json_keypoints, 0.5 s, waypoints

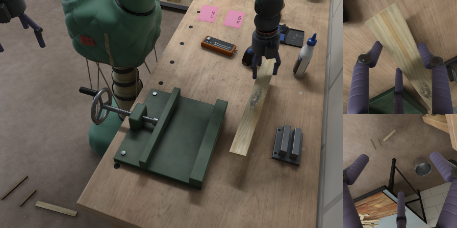R 549 63 301, 0 0 -100, 0 100 0, 102. L 199 668 82, 0 17 -99, 7 98 17, 65. Camera 996 627 785, -58 -21 -79, -34 94 0
{"right": {"points": [549.2, 63.0, 421.3, 548.8, 1.8, 301.4, 548.9, 123.7, 301.2]}, "left": {"points": [198.9, 647.7, 200.1, 201.5, 709.8, 89.1, 196.0, 626.6, 74.7]}}

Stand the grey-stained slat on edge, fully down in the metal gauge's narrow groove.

{"right": {"points": [549.1, 63.0, 421.3, 548.9, 1.9, 301.3, 548.9, 123.9, 301.2]}, "left": {"points": [238.6, 640.3, 181.9, 240.7, 754.5, 129.4, 238.9, 704.4, 73.8]}}
